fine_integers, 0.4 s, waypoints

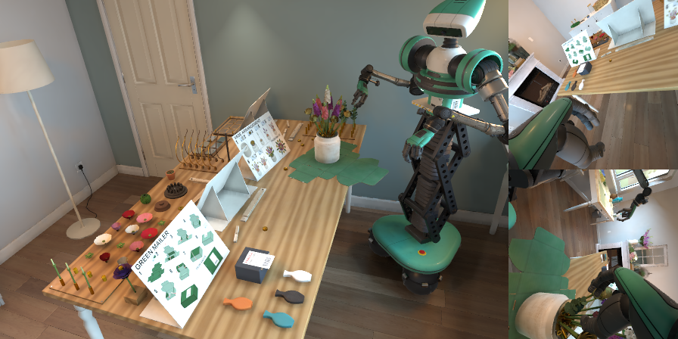R 278 -362 325, 60 -10 -79, 19 98 2, 40, tips 15 20 124, 24 74 126, 6 75 125, -10 41 65, -21 40 59. L 418 319 325, 0 0 -100, -100 0 0, 28, tips 15 -25 124, 24 -68 126, 6 -69 125, -10 -40 66, -21 -39 60. Base. Camera 1466 1471 1152, -24 -83 -50, -94 32 -9
27790,-36162,32505,2459,24704,-583,3977,1519,1976,12448,2372,7448,12557,647,7458,12517,-990,4054,6536,-2125,3983,5870,41828,31934,32519,22183,-22207,-35,2813,1527,-2531,12390,2367,-6811,12577,608,-6877,12491,-991,-4032,6593,-2111,-3870,5990,0,0,0

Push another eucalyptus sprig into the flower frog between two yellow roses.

24107,-50884,28496,7800,26711,664,4175,1528,1808,12449,2370,7526,12555,644,7538,12514,-992,4000,6600,-2136,3881,5957,41866,31886,32513,22159,-22232,-55,2816,1542,-2538,12392,2369,-6805,12579,606,-6883,12488,-996,-4121,6596,-2083,-3865,5996,1,-3,-1
